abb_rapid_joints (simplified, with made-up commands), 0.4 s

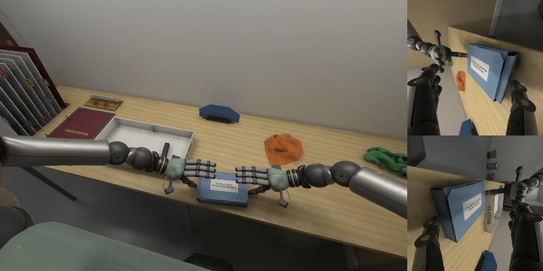R joints 59 53 -90 98 -33 32 36, 450 -64 84, -13 87 -47, -6 46 88, 126, tips 0 -76 145, 23 74 147, 0 74 147, -23 74 147. L joints 62 67 -104 115 -10 18 47, 426 102 96, 14 -87 -46, -8 46 -89, 126, tips 0 76 145, 23 -74 147, 0 -74 146, -23 -74 147. Torso joints 774. Base. Camera 131 20 698, 63 16 -76, 25 -97 0
T_ROB_R: MoveAbsJ [58.9,52.6,-89.9,97.9,-33.4,31.7,35.8], v10, fine, tool0;
T_ROB_R: g_MoveTo 126.1;
T_ROB_R: Set_thumb [0.0,-75.5,144.7];
T_ROB_R: Set_index [23.0,74.3,146.7];
T_ROB_R: Set_middle [0.0,73.7,146.8];
T_ROB_R: Set_ring [-23.0,74.2,147.0];
T_ROB_L: MoveAbsJ [62.4,67.1,-104.2,114.8,-10.3,17.9,47.5], v10, fine, tool0;
T_ROB_L: g_MoveTo 126.1;
T_ROB_L: Set_thumb [0.0,76.2,144.5];
T_ROB_L: Set_index [23.0,-74.2,146.7];
T_ROB_L: Set_middle [0.0,-74.0,146.4];
T_ROB_L: Set_ring [-23.0,-73.8,146.5];
Set_torso [774.4];
Set_base [0.0,0.0,0.0];

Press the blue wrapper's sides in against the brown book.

T_ROB_R: MoveAbsJ [58.4,51.8,-89.7,98.1,-33.0,30.4,36.3], v20, fine, tool0;
T_ROB_R: g_MoveTo 125.8;
T_ROB_R: Set_thumb [0.0,-75.6,144.6];
T_ROB_R: Set_index [23.0,74.2,146.7];
T_ROB_R: Set_middle [0.0,73.4,147.4];
T_ROB_L: MoveAbsJ [61.8,64.9,-103.8,114.5,-9.8,15.8,48.0], v40, fine, tool0;
T_ROB_L: Set_thumb [0.0,76.2,144.7];
T_ROB_L: Set_index [23.0,-73.6,146.6];
T_ROB_L: Set_middle [0.0,-73.6,146.5];
T_ROB_L: Set_ring [-23.0,-73.7,146.6];
Set_base [0.0,0.1,0.0];
